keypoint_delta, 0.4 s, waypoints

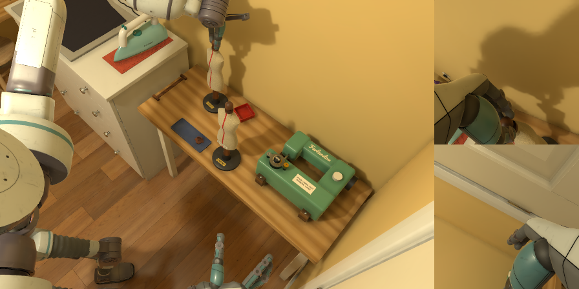R 75 908 218, 41 -12 91, 91 -1 -41, 119, tips 21 -14 152, 30 130 154, 6 130 155. L -4 810 949, 0 100 0, 14 0 -99, 15, tips 23 -41 153, 34 -74 154, 9 -78 154. Base. Camera 1930, 0 85 53, 100 0 0

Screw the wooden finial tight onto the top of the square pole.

R500500501499499499499499499t500500500 L499502500492500514506500484t502472490i497512496m499515494 B500500500
